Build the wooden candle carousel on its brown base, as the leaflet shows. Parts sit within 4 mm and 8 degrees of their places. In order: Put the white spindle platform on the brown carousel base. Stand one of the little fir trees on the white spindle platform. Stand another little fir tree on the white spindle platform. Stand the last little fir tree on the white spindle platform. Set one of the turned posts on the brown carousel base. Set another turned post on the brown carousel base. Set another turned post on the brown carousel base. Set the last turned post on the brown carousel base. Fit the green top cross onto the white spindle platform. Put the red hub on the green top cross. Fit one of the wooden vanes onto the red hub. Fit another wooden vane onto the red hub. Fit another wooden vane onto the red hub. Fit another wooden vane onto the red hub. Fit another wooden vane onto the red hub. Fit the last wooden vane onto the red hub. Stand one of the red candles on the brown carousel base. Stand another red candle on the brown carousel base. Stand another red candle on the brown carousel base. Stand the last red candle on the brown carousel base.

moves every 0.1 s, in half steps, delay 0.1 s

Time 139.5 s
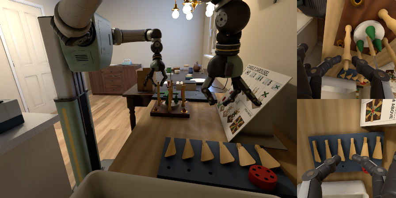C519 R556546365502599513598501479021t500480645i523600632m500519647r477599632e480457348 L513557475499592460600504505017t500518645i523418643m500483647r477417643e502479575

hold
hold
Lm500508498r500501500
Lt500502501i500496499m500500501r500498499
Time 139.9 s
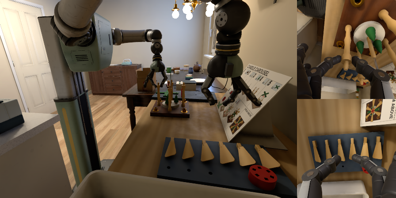C519 R556546365502599513598501479021t500480645i523600632m500519647r477599632e480457348 L513557475499592460600503505017t500518645i523418643m500483647r477417643e502479575

Lt500523506i500490494m500480505r500491494
Lt500540505i500484490m500463505r500485490
Lt500550500i500487491m500455501r500485489
Lt500541495i500489491m500463496r500487491
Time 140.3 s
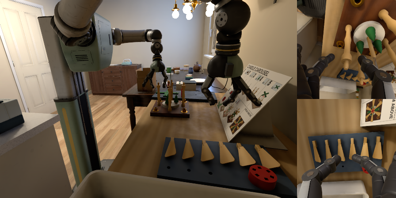C519 R556546365502599513598501479021t500480645i523600632m500519647r477599632e480457348 L513557475499592460600503505080t500549651i523404635m500452653r477405635e502478575

Li500493494m500474494r500494495
Lt500511496r500496497
Lt500506497
Lt500504498m500498499
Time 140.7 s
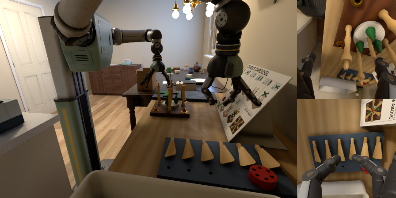C519 R556546365502599513598501479021t500480645i523600632m500519647r477599632e480457348 L513557475499592460600503505126t500572646i523397629m500427647r477397629e502478575

hold
hold
L497486501t500499500
L497470501t500495500m500504500
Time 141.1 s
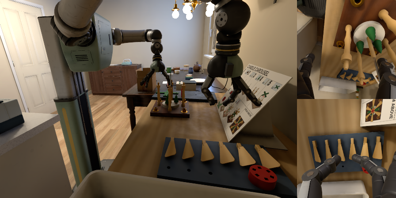C519 R556546366502599513598501479021t500480645i523600632m500519647r477599632e480457348 L513556475499592460600503505126t500575645i523397629m500426647r477397629e502478575

L498458503t500492500m500507500e497470498
L497454505t500490500m500510500
L499456518503498499500t500489500m500510500
L499464537504496500500t500491500m500511500
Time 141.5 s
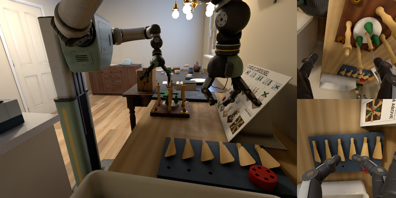C519 R556546365502599513598501479021t500480645i523600632m500519647r477599632e480457348 L513547476500592461600503506110t500565645i523397629m500437647r477397629e500472577

L504484563507492500500t500493500m500510500
L510504588512488500500t500494500m500510500
L517524595515486502500t500494500m500510500
L524538592515484502500t500494500m500511499e473504528
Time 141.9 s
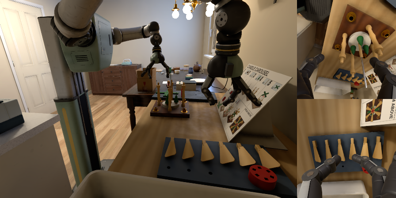C519 R556546366502599513598500479021t500480645i523600632m500519647r477599632e480457348 L516547493502595468599503514090t500557646i523397629m500449647r477397629e493471586

L527548587518482501500t500493499m500511495
L527552582518482501500t500492499m500511490
L528554580517480503500t500492499m500505494
L528554580518482504500t500492496m500504493e498506503
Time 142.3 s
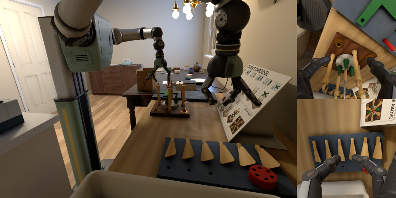C519 R556546366502599513598501479021t500480645i523600632m500519647r477599632e480457348 L522558512504598481596502528069t500549645i523397629m500462639r477397629e489474591

L529556583518482504500t500491493m500502496e500496500
L531556580517482503500t500491491e502504501
L528556578517482503500e505516496
L527558575514484504500t500496495e507520492
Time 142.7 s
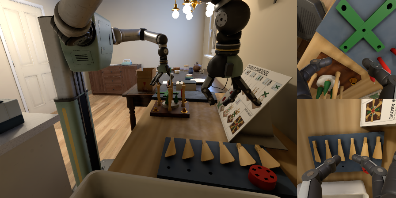C519 R556546366502599513598500479021t500480645i523600632m500519647r477599632e480457348 L529572530502600494591501541057t500539637i523397629m500465636r477397629e489475591

L522550560511488505500t500499502i500502502m500504499r500502502
L515542544508492502500t500503502i500500501m500500499r500501500
L506534525t500500499
L501528510t500500498m500498501
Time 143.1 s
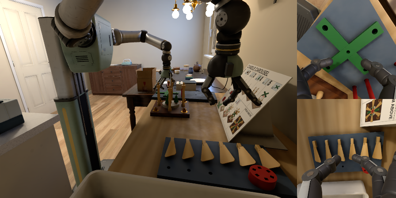C519 R556546366502599513598500479021t500480645i523600632m500519647r477599632e480457348 L533582540499600500588501547055t500538637i523397629m500466635r477400631e490479591

L499514502t500499497m500499501r500496496
L497504501r500496496
Lr500496496
Lr500496496
L498500499r500496496
L498514499500498500500r500496496
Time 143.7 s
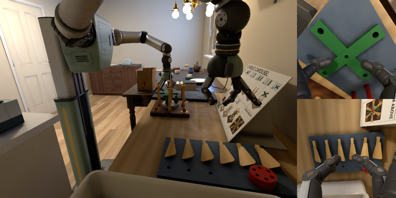C519 R556546366502599513598501479021t500480645i523600632m500519647r477599632e480457348 L533584540500600500588501547055t500537634i523398630m500465636r477402633e490480590

L498528499
L498530499503498499500
L498522499
L498510499500500500500r500496496
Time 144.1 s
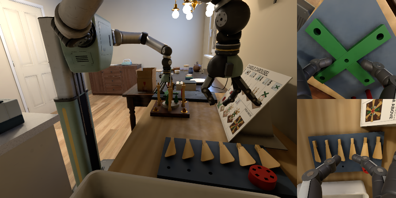C519 R556546366502599513598501479021t500480645i523600632m500519647r477599632e480457348 L533589540499600501588500548055t500537634i523398630m500465636r477402633e491483589

L497502501
hold
hold
L497506501t500498498m500502498
L497508501t500495496m500505496
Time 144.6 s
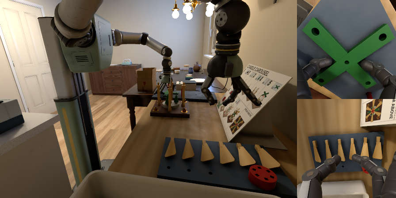C519 R556546366502599513598500479021t500480645i523600632m500519647r477599632e480457348 L533590540499600501588500548055t500537633i523398630m500464635r477402633e491483589

Lm500505496
Lt500499500m500505497
L496502500t500502503m500504499
Lm500504499
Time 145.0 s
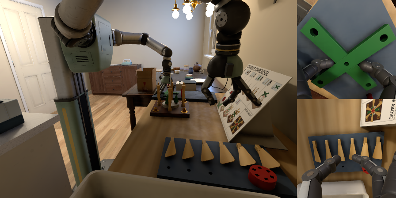C519 R556546366502599513598501479021t500480645i523600632m500519647r477599632e480457348 L533591540499600501588500548047t500533630i523398630m500469631r477402633e492484589

Lm500505500
Lm500502500
Lt500497499m500503499
Lt500495498i500502502m500505498r500499499
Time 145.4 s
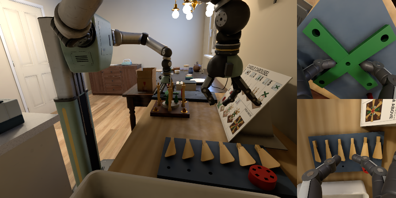C519 R556546366502599513598500479021t500480645i523600632m500519647r477599632e480457348 L533590540500600501588500548045t500535631i523398630m500473631r477402633e491483589

Lt500493498i500506505m500508497r500502502
Li500508507r500505504
Lt500494497i500508506m500508497r500507505
Li500507506r500507505
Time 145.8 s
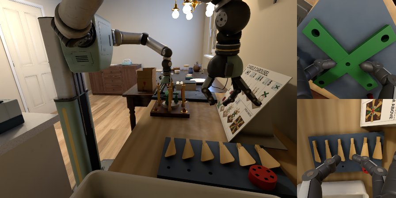C519 R556546366502599513598501479021t500480645i523600632m500519647r477599632e480457348 L533591539499600500588501548043t500534630i523403634m500473630r477403634e491484589

L499498502i500507505r500507505
L500494504r500507505
L501490503
L497484501i500506504r500507504
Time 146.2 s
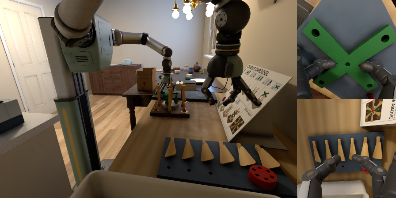C519 R556546366502599513598501479021t500480645i523600632m500519647r477599632e480457348 L533590540499600500588501548043t500534630i523408638m500473630r477409638e491483589

L492468490
L486452477i500504503r500505503
L476440455r500506503
L464434436500498500500e520466475
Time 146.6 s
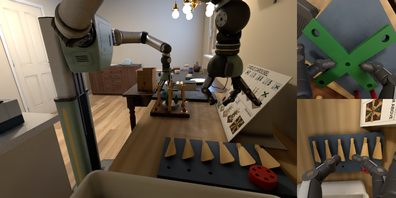C519 R556546366502599513598500479021t500480645i523600632m500519647r477599632e480457348 L530581534499600500588500548043t500534630i523413641m500473630r477415642e491479589

L461430425i500498499e528440461
L460432424500498500500r500504502e530426450
L462432421500496500500e529432448
L467432419e528432438
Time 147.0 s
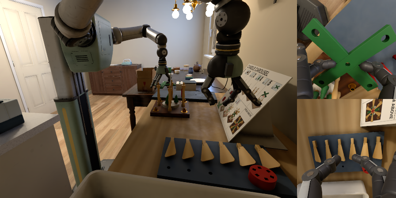C519 R556546365502599513598501479021t500480645i523600632m500519647r477599632e480457348 L522566517500600501587500550043t500534630i523413641m500473630r477420645e497465580

L478432421499498502500e526438434
L489432421499496502500e523448432
L500432418e517438422
L509432419500498500500e513440421
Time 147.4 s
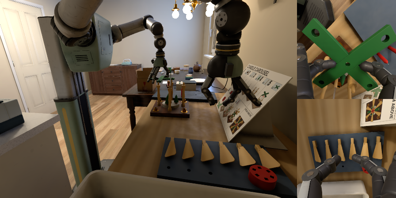C519 R556546366502599513598501479021t500480645i523600632m500519647r477599632e480457348 L519553502500600501585500552043t500534630i523413641m500473630r477421645e501455569

L520432421500498500500e512454423
L527436421499498502500e511464425
L534438418499498502500e501452414
L536448421498498499500e499458413
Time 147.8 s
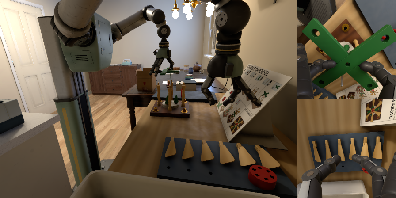C519 R556546365502599513598501479021t500480645i523600632m500519647r477599632e480457348 L525537481499600501584501554043t500534630i523413641m500473630r477421645e503440547

L532474433499498497500e505484426
L523502451
L510520476
L503524495
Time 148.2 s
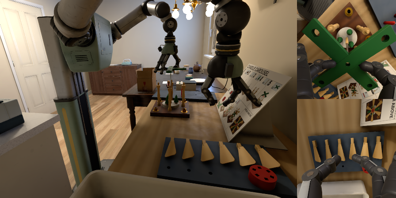C519 R556547365502599514598501479021t500480645i523600632m500519647r477599632e480457348 L531536470500600501584500554043t500534630i523413641m500473630r477421645e504439535

L498518503
hold
Lt500495499m500509496r500501500
hold
